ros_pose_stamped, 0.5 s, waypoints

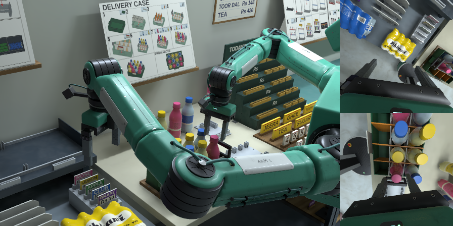R 477 -78 171, 0 1 -100, 100 -9 0, 54. L 601 421 308, 0 0 -100, 0 -100 0, 110. Base. Camera 30 1241 901, 39 -81 -43, -89 -46 7
right_pose: {position: {x: 0.4775, y: -0.0777, z: 0.1707}, orientation: {x: -0.737, y: -0.675, z: -0.003, w: 0.001}}
right_gripper: {position: 0.0537}
left_pose: {position: {x: 0.6007, y: 0.4214, z: 0.3082}, orientation: {x: 1.000, y: 0.000, z: -0.002, w: 0.002}}
left_gripper: {position: 0.1100}
base: {forward: 0.0000, left: 0.0000, turn_left: 0.000}

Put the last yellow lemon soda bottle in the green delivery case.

right_pose: {position: {x: 0.6510, y: -0.1251, z: 0.1872}, orientation: {x: -0.597, y: -0.800, z: 0.039, w: -0.048}}
right_gripper: {position: 0.0538}
left_pose: {position: {x: 0.6008, y: 0.4213, z: 0.3083}, orientation: {x: 1.000, y: 0.000, z: -0.002, w: 0.002}}
